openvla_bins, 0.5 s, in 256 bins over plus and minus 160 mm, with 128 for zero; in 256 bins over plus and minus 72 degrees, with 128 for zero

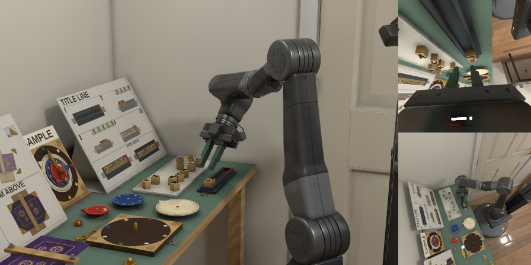R 23 91 1710, -41 85 -32, 78 15 -61, 27. Base. Camera 584, 0 -97 -25

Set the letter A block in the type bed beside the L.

105 121 154 128 205 148 62 128 128 128
